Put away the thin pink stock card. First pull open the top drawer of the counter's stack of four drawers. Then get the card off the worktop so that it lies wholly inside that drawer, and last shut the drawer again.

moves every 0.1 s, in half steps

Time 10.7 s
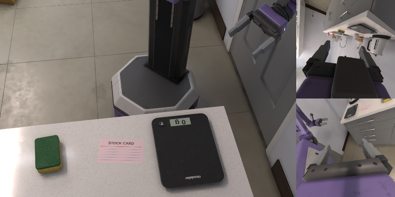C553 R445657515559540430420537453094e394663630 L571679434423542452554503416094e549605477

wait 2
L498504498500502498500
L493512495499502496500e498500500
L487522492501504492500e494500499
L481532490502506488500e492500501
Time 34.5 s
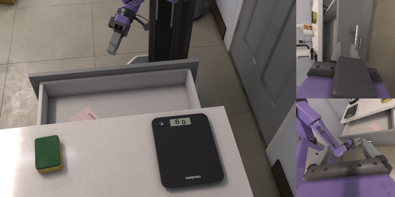C553 R444657515559540430420537453094e394663630 L470727469465551421500584555029e505621486

L561594488502478504500e460606439
L535576473
L509554459500494500500
L494540456
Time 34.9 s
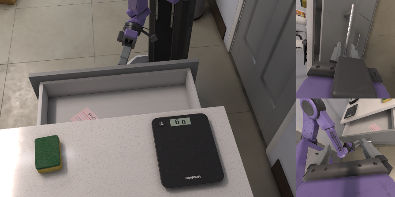C553 R444657515559540430420537453094e394663630 L478741466472551419493583555029e499636478

L492524467
hold
hold
L500500500502500500471
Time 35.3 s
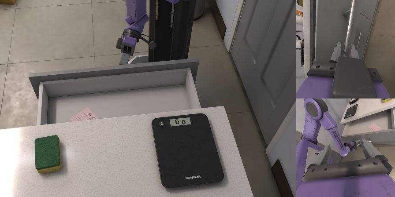C553 R444657514559540430420537453094e394663630 L477744461473551419493583555029e499638476

hold
hold
L500500500500500500500
hold
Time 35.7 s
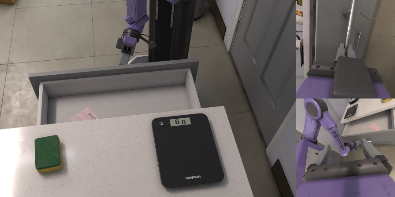C553 R445657514559540430420537453094e394663630 L477744461472552419493583555012e499638476

hold
hold
L504500471
L507500443
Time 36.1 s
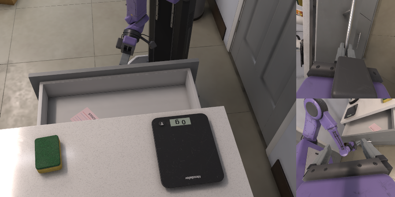C553 R444657515559540430420537453094e394663630 L477744461472552419493583555012e499638476

L514500401
L516500373e558484448
L518500359e566486445
L520500354e568490445
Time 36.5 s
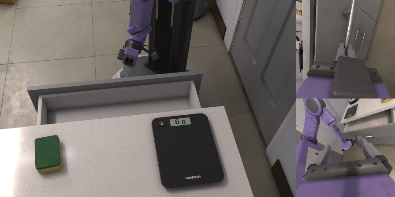C553 R445657515559540430420536453094e394663630 L479744447472552419493583556012e508635468

L520500358e564494451
L518500359e563498456
L518500359e561502460
L518500359e560508462
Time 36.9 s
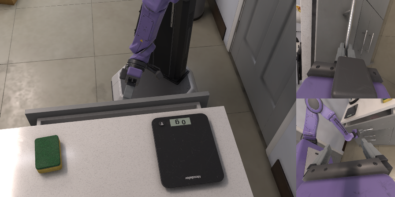C553 R445657515559540430420536453094e394663630 L482744420472552419493583555012e518635460

L517500365e552510467
L517500377e547514470
L514500401
L509500426
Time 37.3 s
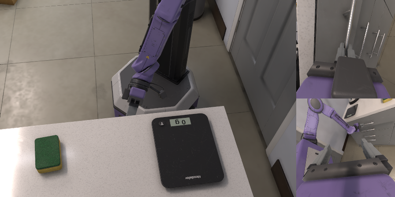C553 R445657515559540430420536453094e394663630 L485744399472552419493583555012e527637454

L505500445
L505500457
L502500471
L499500492
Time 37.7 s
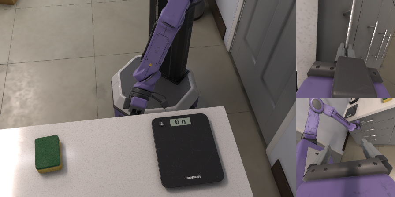C553 R445657515559540430420537453094e394663630 L486744392472552419493583555012e529639453

hold
hold
hold
R500500498 L499500492500500498520
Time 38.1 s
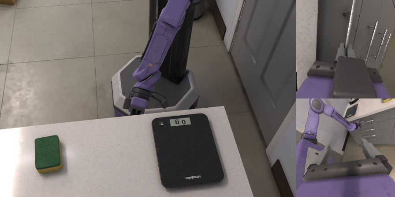C553 R445657515559540430420537453094e394663630 L486744392472552419493583555012e529639452

hold
hold
L498500502500500500500
L502492512
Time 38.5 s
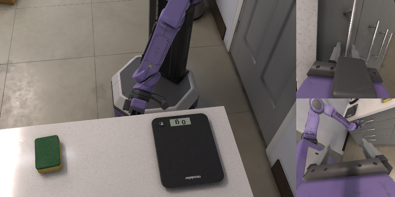C553 R444657514560540430420537453094e394663630 L486744390473552419493583555032e529639452

L506484528
L512474549500500500512
L517464566e507454521
L520458580500500500527e508448527
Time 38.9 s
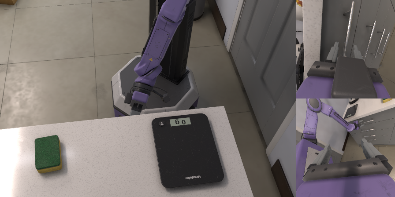C553 R444657514559540430420537453094e394663630 L487742395472552419493583555044e530634455

L519456588e508446531
L519460584500500500511e502450532
L515468569e502460528
L510478547e499474520
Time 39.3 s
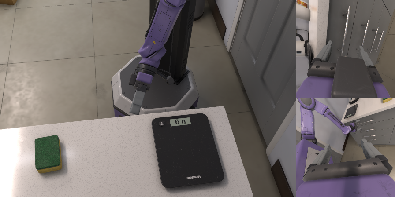C553 R444657515560540430420537453094e394663630 L490735409472552419493583555080e531625460

Le499488510
L501496510
hold
hold
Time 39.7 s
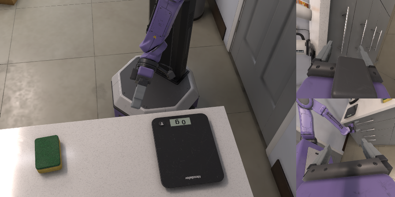C553 R444657515559540430420537453094e394663630 L491733413472552419493583555080e531624461

hold
hold
hold
hold
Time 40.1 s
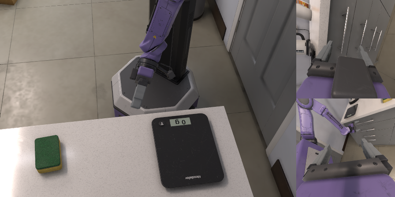C553 R444657515559540430420537453094e394663630 L491733414472552419493583555080e531624461

hold
hold
hold
hold
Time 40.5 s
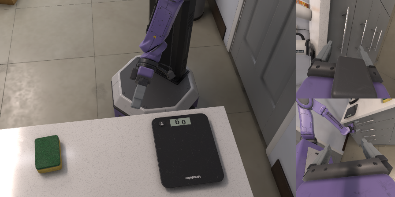C553 R444657515559540430420537453094e394663630 L491733414472552419493583555080e531624461

hold
hold
hold
hold
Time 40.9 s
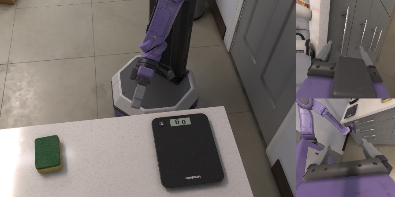C553 R444657515559540430420537453094e394663630 L491733414472552419493583555080e531624461

hold
hold
hold
hold
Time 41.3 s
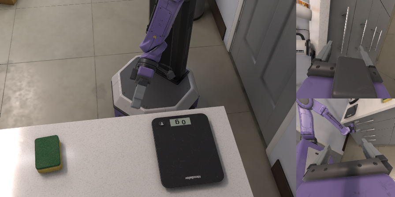C553 R444657515559540430420537453094e394663630 L491733414472552419493583555080e531624461

done
